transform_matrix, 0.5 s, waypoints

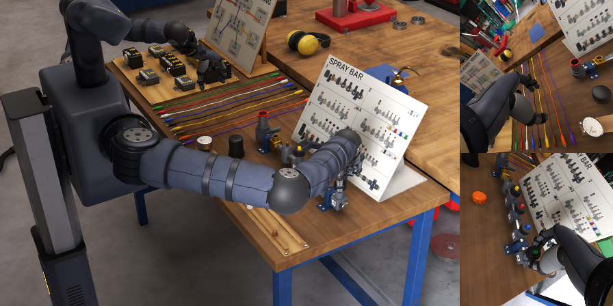R 618 -217 956, -1 -1 -100, 65 76 -1, 27, tips 15 25 124, 24 68 126, 7 67 125, -10 40 63, -21 39 57. L 496 327 1062, 0 0 -100, -98 -18 0, 60, tips 15 -9 124, 24 -84 125, 6 -85 126, -10 -40 66, -21 -39 60. Base. Camera -232 -1348 1985, 35 76 -55, 89 -45 -5
right matrix: -0.758 0.653 -0.006 0.618 0.653 0.758 -0.006 -0.217 0.001 -0.008 -1.000 0.956; gripper: 0.027; thumb: 0.015 0.025 0.124; index: 0.024 0.068 0.126; middle: 0.007 0.067 0.125; ring: -0.010 0.040 0.063; little: -0.021 0.039 0.057
left matrix: 0.182 -0.983 0.003 0.496 -0.983 -0.182 0.000 0.327 0.001 -0.003 -1.000 1.062; gripper: 0.060; thumb: 0.015 -0.009 0.124; index: 0.024 -0.084 0.125; middle: 0.006 -0.085 0.126; ring: -0.010 -0.040 0.066; little: -0.021 -0.039 0.060
base: 0.000 0.000 0.000

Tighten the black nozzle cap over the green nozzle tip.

right matrix: -0.165 0.986 -0.009 0.618 0.986 0.165 -0.001 -0.216 0.000 -0.009 -1.000 0.955; gripper: 0.012; thumb: 0.017 0.039 0.121; index: 0.023 0.062 0.124; middle: 0.005 0.059 0.122; ring: -0.010 0.040 0.058; little: -0.021 0.039 0.053
left matrix: 0.183 -0.983 0.003 0.496 -0.983 -0.183 -0.001 0.327 0.001 -0.003 -1.000 1.062; middle: 0.006 -0.085 0.125; little: -0.022 -0.039 0.059
